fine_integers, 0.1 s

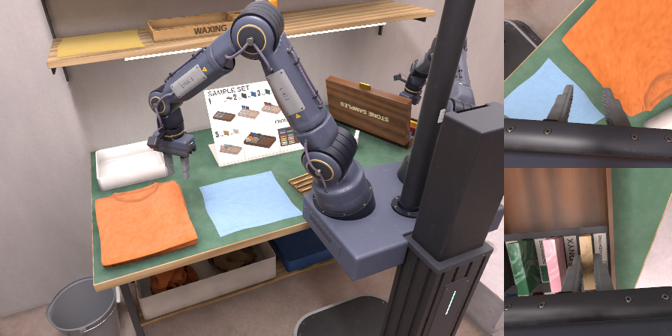R 592 -508 879, 19 7 -98, 34 -94 0, 14. L 301 540 1033, 0 1 -100, 71 71 1, 40. Base. Camera -602 639 1614, 79 -28 -55, -36 -93 -4
59201,-50765,87925,-30434,-5349,-3153,1425,30139,54008,103289,12053,29003,109,4004,0,0,0

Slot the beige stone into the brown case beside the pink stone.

59206,-50723,87847,-30426,-5354,-3130,3625,30144,54008,103290,12051,28999,89,4004,-1,-11,0
